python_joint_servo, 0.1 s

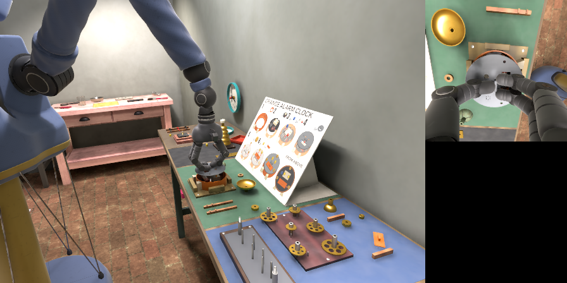R joints 25 135 -84 120 -30 16 -39, 116 -835 870, 0 1 -100, -57 82 1, 0, tips 0 -13 158, 15 9 160, -15 10 160. Torso joints 630. Base. Camera -760 -1134 1281, 90 29 -32, 29 -96 -6
arm.servo_j([0.428, 2.360, -1.473, 2.086, -0.518, 0.272, -0.675])
arm.gripper.move(0.000)
arm.move_thumb(0.000, -0.013, 0.158)
arm.move_index(0.015, 0.009, 0.160)
arm.move_middle(-0.015, 0.010, 0.160)
torso.move(0.630)
base.move(0.000, 0.000, 0.000)

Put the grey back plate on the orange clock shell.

arm.servo_j([0.427, 2.348, -1.484, 2.072, -0.517, 0.277, -0.675])
arm.move_thumb(0.000, -0.007, 0.154)
arm.move_index(0.015, 0.005, 0.157)
arm.move_middle(-0.015, 0.005, 0.158)
